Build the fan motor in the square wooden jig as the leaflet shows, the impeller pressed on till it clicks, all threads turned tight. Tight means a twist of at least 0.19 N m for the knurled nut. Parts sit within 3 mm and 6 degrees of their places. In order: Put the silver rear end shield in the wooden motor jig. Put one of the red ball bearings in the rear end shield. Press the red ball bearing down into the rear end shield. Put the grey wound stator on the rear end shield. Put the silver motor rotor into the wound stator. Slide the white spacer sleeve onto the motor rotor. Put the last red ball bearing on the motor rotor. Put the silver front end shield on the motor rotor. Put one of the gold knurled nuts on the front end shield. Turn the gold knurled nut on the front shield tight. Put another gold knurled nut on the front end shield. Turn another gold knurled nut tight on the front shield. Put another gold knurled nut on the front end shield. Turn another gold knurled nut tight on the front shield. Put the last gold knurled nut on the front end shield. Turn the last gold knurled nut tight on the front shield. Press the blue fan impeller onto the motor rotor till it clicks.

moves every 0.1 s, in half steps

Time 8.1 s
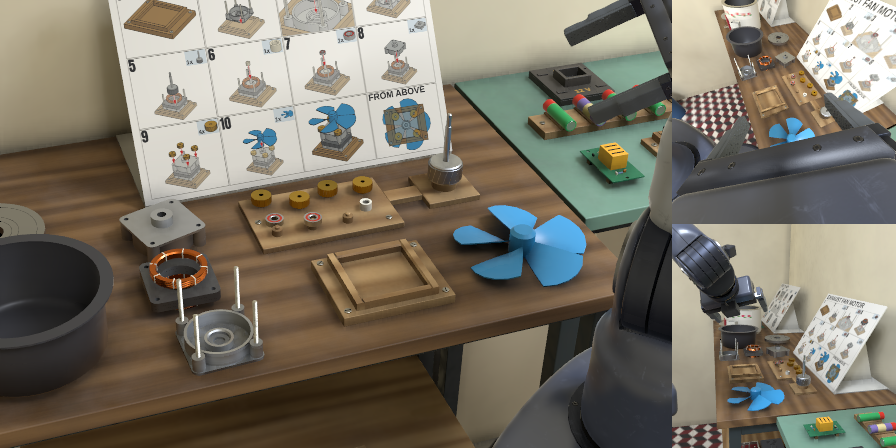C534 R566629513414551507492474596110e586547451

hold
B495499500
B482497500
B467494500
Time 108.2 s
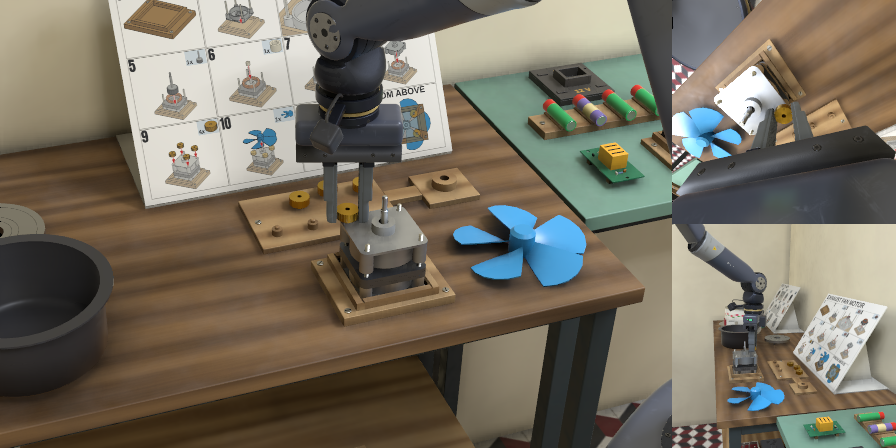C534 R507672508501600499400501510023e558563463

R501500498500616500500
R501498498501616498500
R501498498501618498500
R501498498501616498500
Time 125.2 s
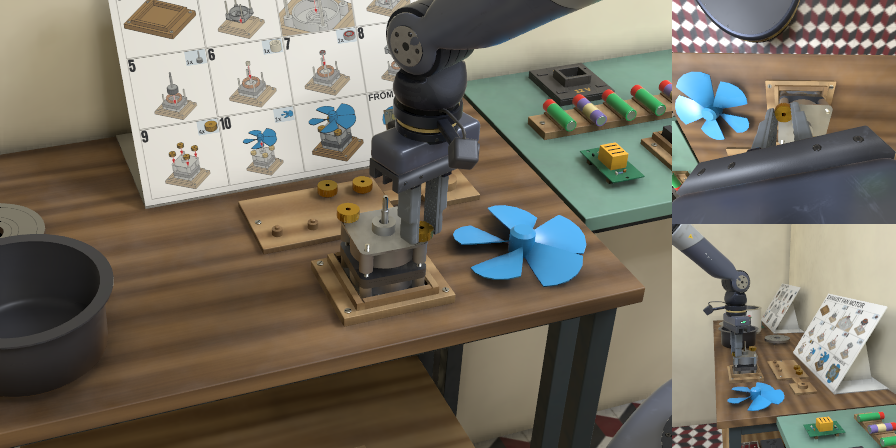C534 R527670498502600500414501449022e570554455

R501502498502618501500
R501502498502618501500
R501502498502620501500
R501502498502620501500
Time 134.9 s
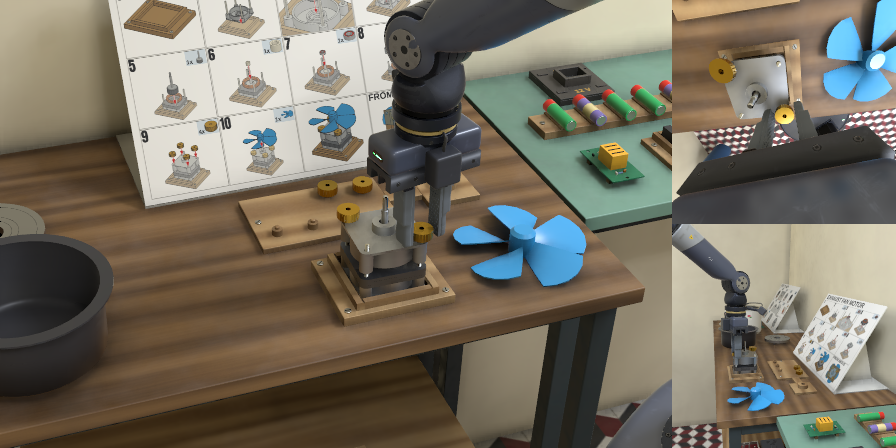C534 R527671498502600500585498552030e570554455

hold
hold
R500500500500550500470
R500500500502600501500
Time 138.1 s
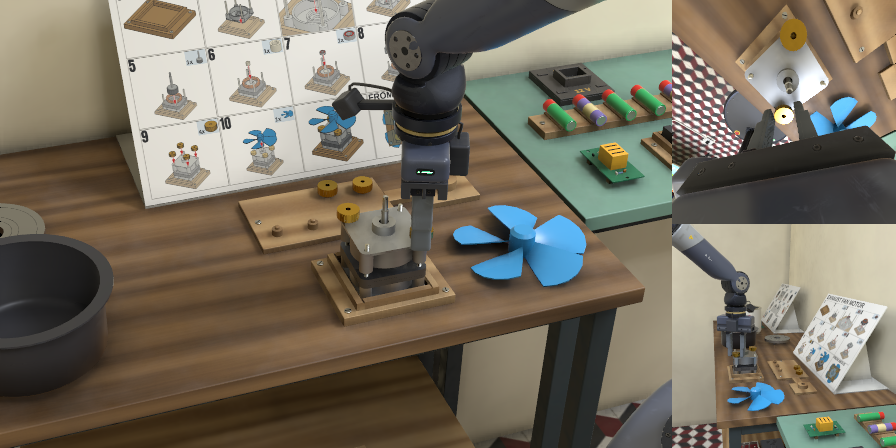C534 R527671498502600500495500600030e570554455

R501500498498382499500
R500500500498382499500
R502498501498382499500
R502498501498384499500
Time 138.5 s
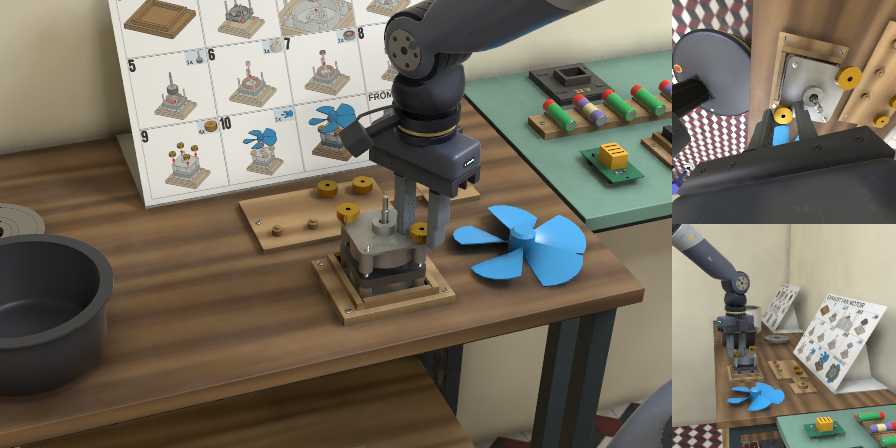C534 R527671498502600500419502558030e570554455

R503500499498384499500
R501500498498384499500
R500500500498382499500
R500498500498382499500
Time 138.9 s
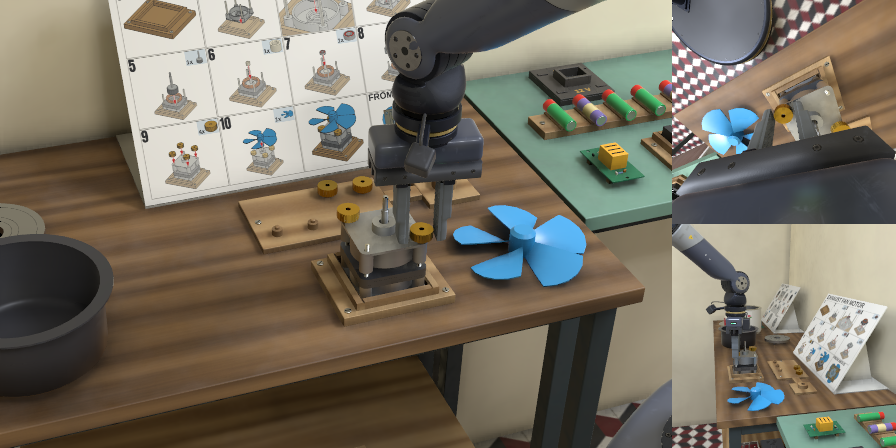C534 R527671498502600500404502473030e570554455

R502498501498384499500
R503498499498382499500
R503500499498384499500
R500500500498382499500
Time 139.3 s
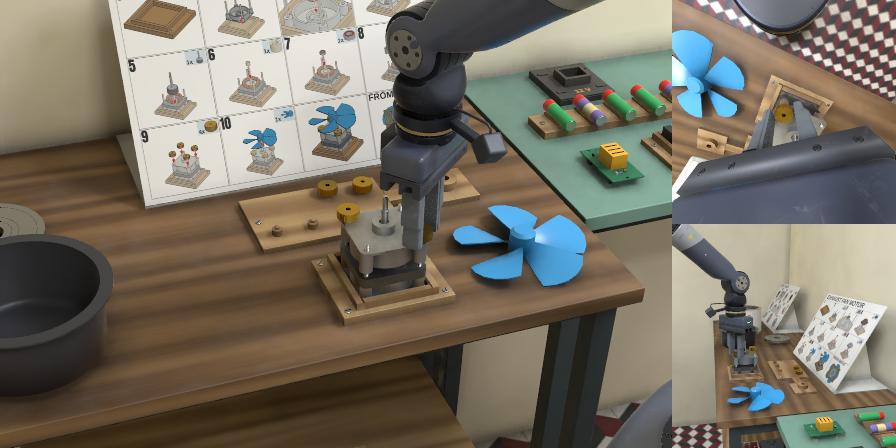C534 R527671498502600500459501409030e570554455

R500500500498382499500
R502500501498384499500
R503500499498382499500
R502498501498382499500
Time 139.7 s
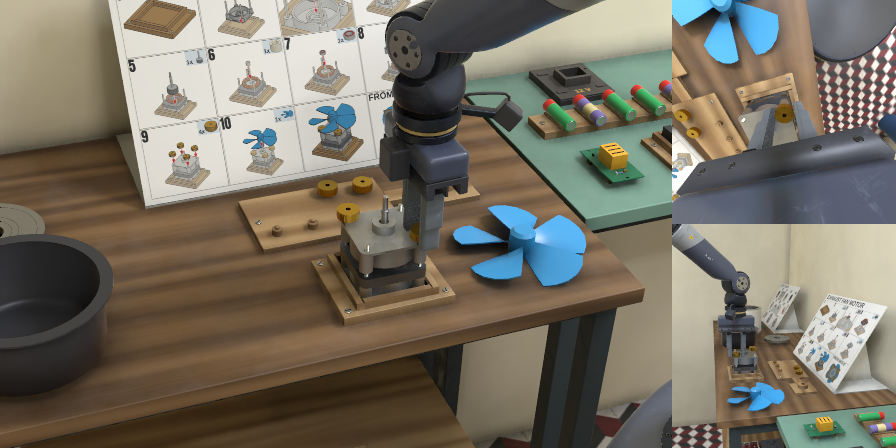C534 R527671498502600500546499411030e570554455

R500498500498384499500
R500498500498384499500
R501500498500382500500
R503500499499384502500
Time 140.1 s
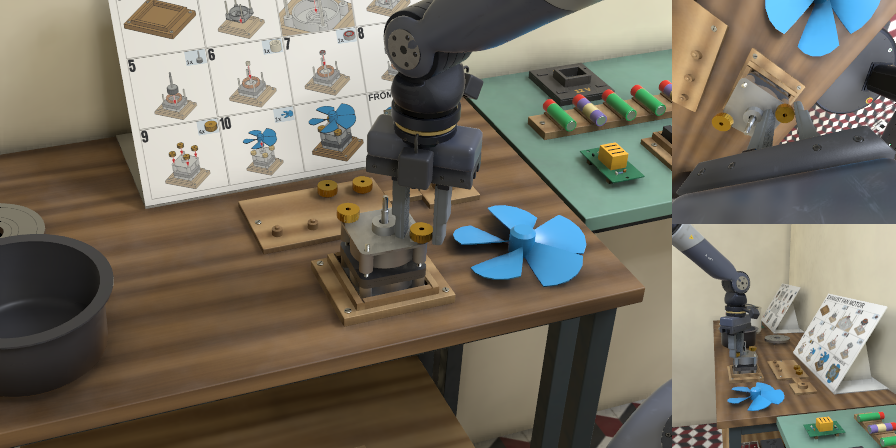C534 R527671498502600500598498479030e570554455

R502498501498382499500
R502498501498390499500
R500500500498432499500
R503500499500476500500
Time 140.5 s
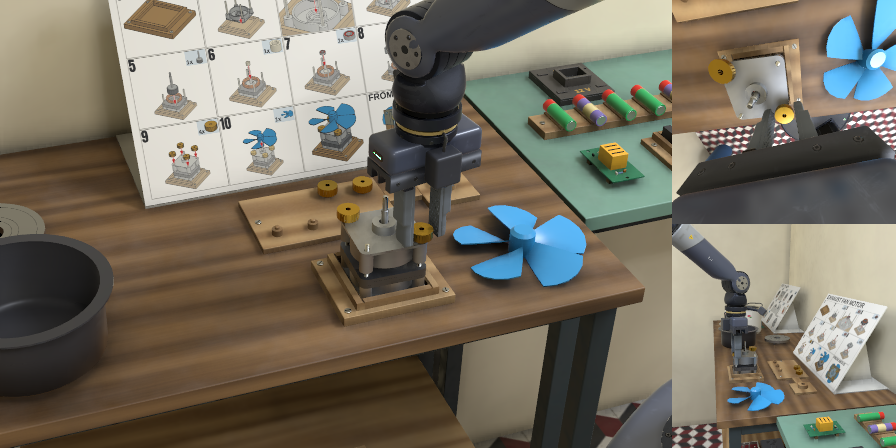C534 R527671498502600500586498551030e570554455

hold
hold
R500500500500550500470
R500500500502600501500
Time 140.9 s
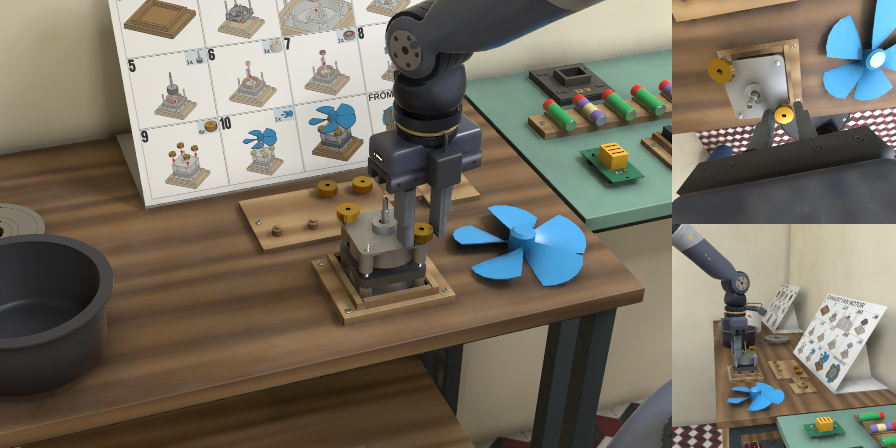C534 R527671498502600500592498540029e570554455

R500500500502618501500
R500498500502616501500
R500498500502616501500
R500498500502616501500
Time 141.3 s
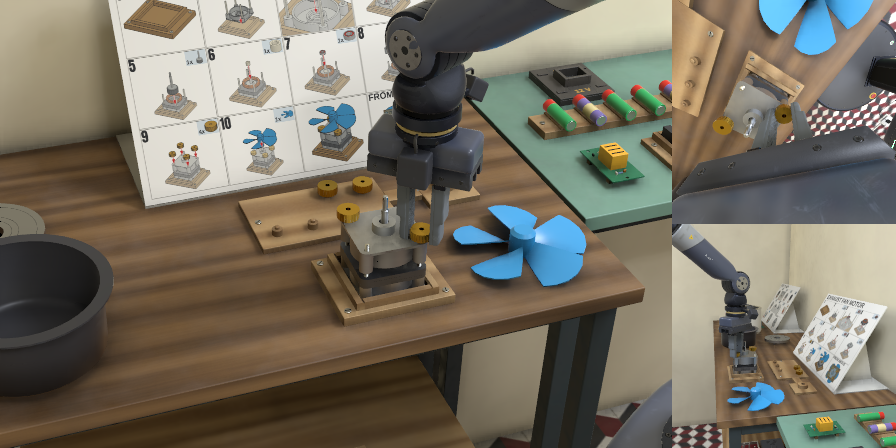C534 R527671498502600500588498453022e570554455

R500498500502616501500
R500498500502618501500
R500498500504616502500
R500498500504618502500
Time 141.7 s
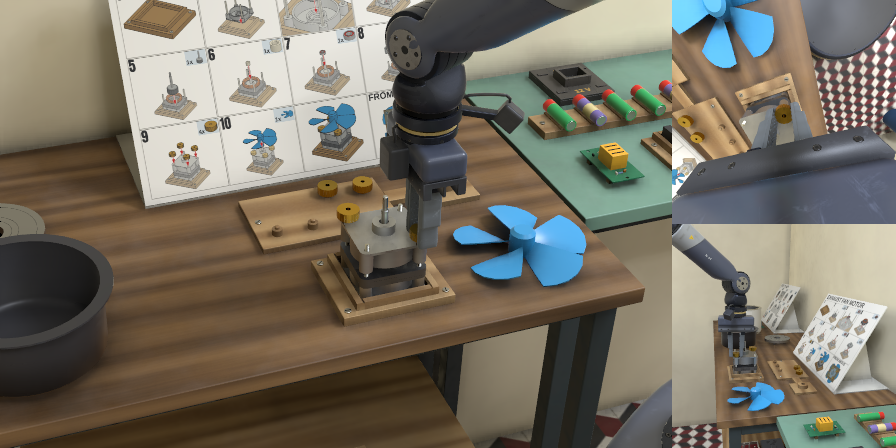C534 R527671498502600499520499402022e570554455

R500498500504618502500
R500498500502618501500
R500498500502618501500
R500498500504616502500
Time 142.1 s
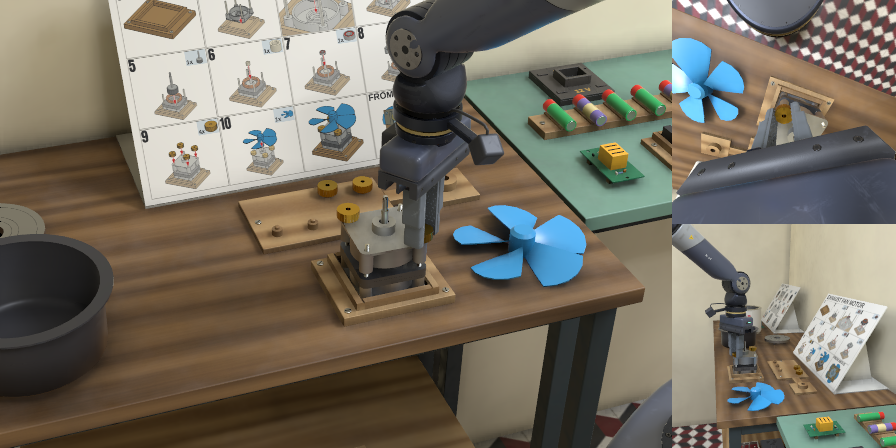C534 R527671498502600499436501423022e570554455

R500498500504616500500
R500498500503616499500
R500500500502618501500
R500500500502616501500
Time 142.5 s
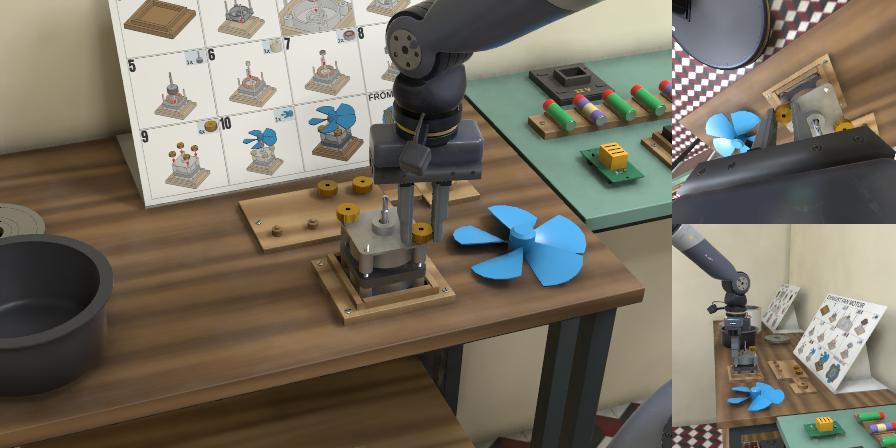C534 R527671498502600499400502501022e570554455

R500498500503618499500
R500498500503616499500
R500498500503618499500
R500498500504616502500
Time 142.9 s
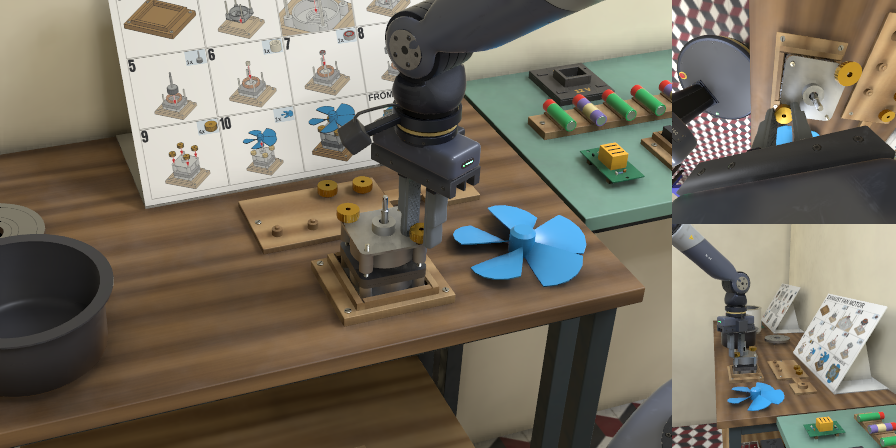C534 R527671498502600499438502579022e570555455

R500498500504618502500
R500498500502616501500
R500498500502618501500
R500498500502600501510
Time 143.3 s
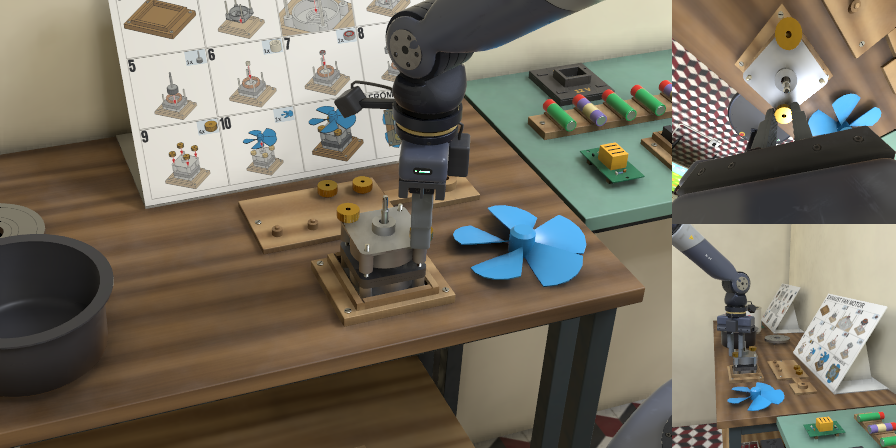C534 R527671498502600499522500597022e570555455

R500498500502518501508
R500498500502430501500
R503500499500390500500
R503500499498384499500
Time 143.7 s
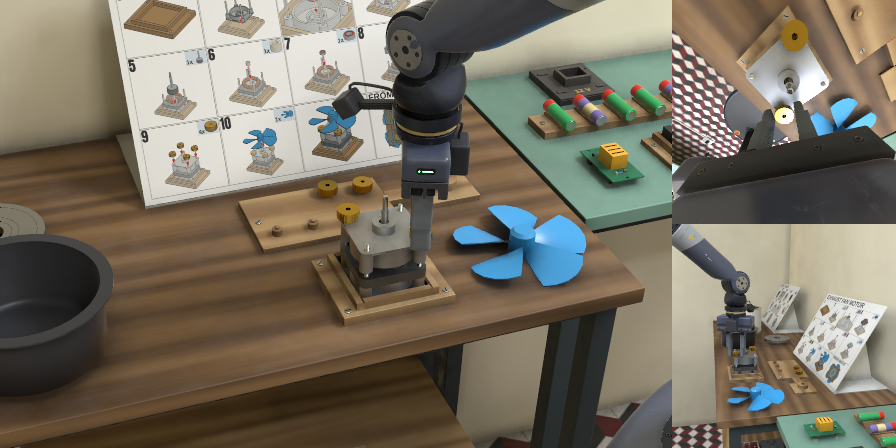C534 R527671498501600500494500600030e570554455

R503500499498384499500
R502500501498380499500
R502500501500384500500
R502500501500382500500
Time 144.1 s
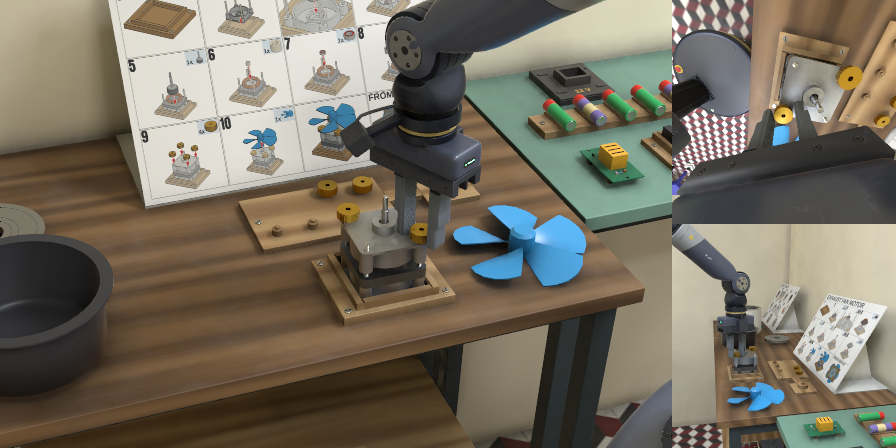C534 R527671498502600500419501559030e570554455

R501498498498382499500
R501498498498382499500
R502500501498384499500
R502500501498382499500
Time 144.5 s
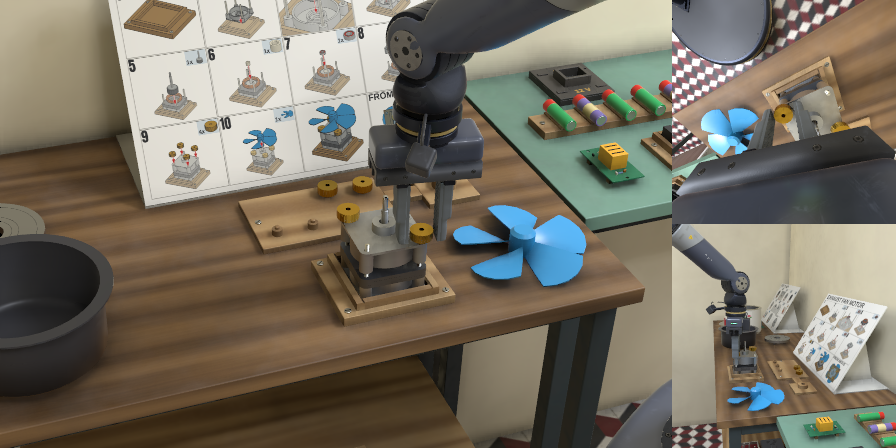C534 R527671498502600500404502473030e570554455

R500498500498384499500
R500498500498382499500
R502500501498382499500
R503500499498384499500
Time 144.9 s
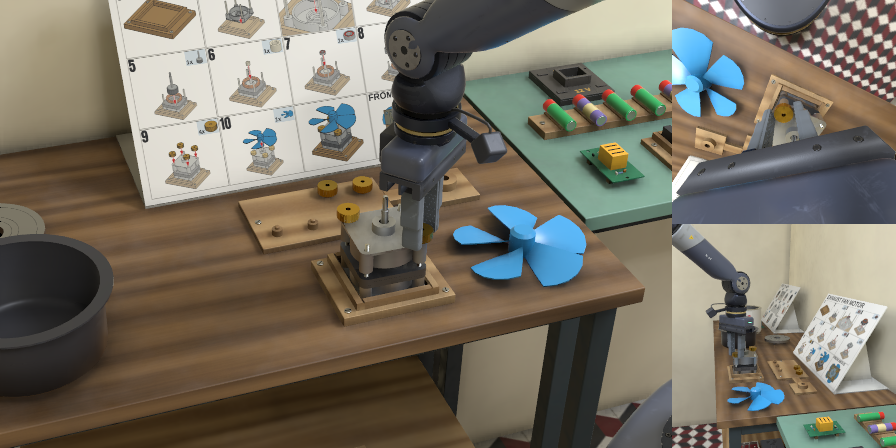C534 R527671498502600500461500408030e570555455

R503498499500384500500
R500498500500384500500
R500500500498382499500
R501500498498384499500
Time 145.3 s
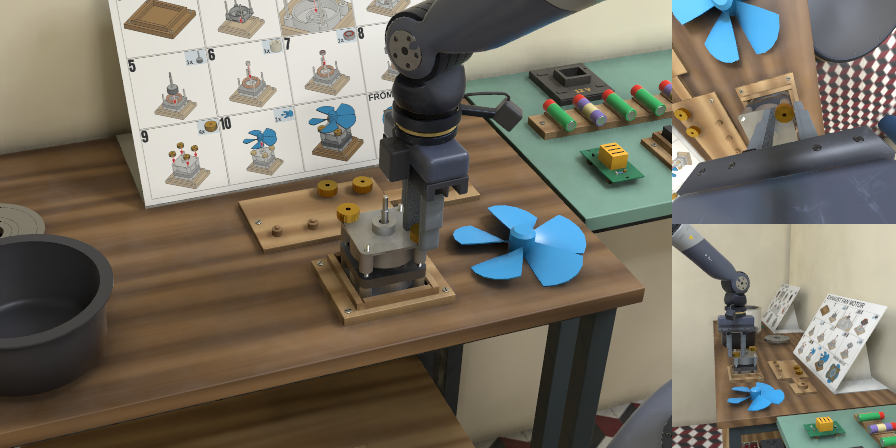C534 R527671498502600500547499412030e570554455

R503498499498384499500
R502498501498382499500
R502500501498384499500
R500500500498384499500
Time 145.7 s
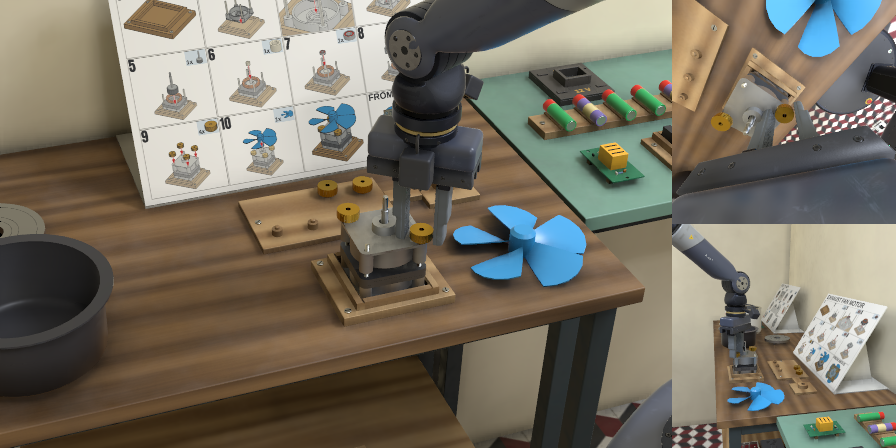C534 R527671498502600500598498480030e570554455

R500500500498382499500
R500498500497390501500
R503498499499432502500
hold
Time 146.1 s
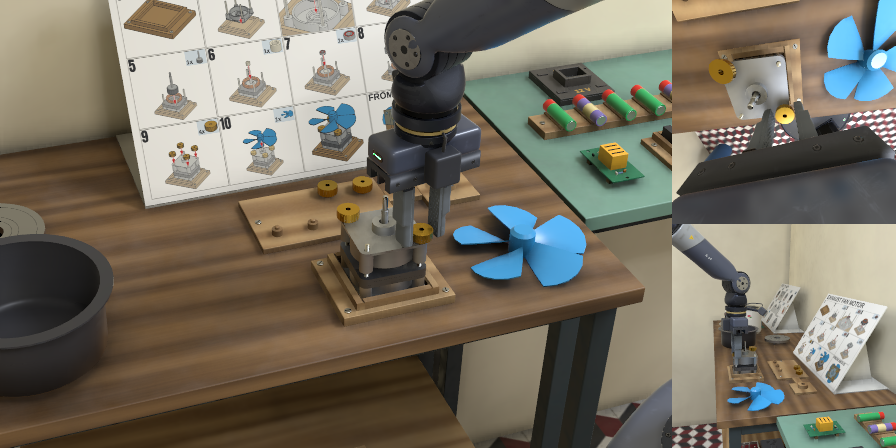C534 R527671498502600500586499551030e570554455

hold
R500500500500500500500
hold
R502500501500508500470
R502498501500546500500
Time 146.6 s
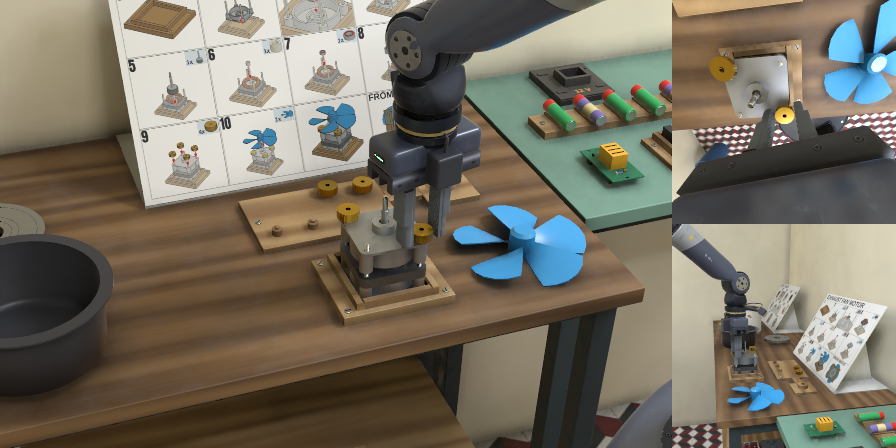C534 R527671498502600500586499550030e570554455

R501498498502586501500
R501500498502604501500
R501500498502608501500
R501500498502608501500
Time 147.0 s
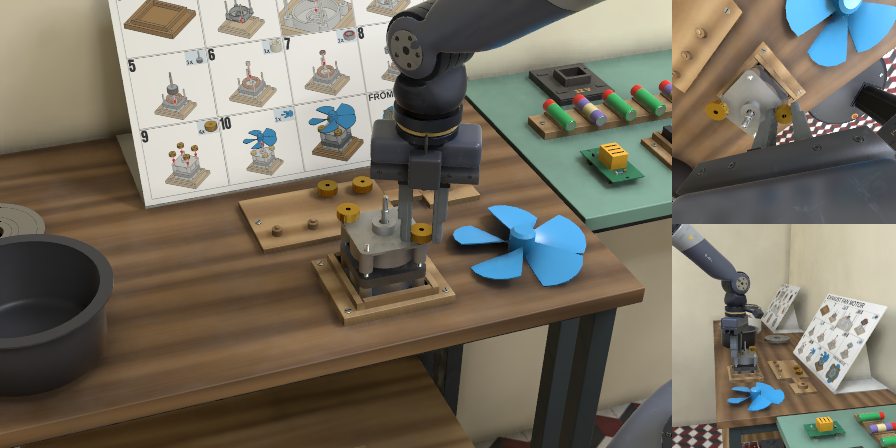C534 R527671498502600500598498481022e570554455

R500500500502608501500
R500500500502606501500
R498500499502608501500
R498500499502608501500
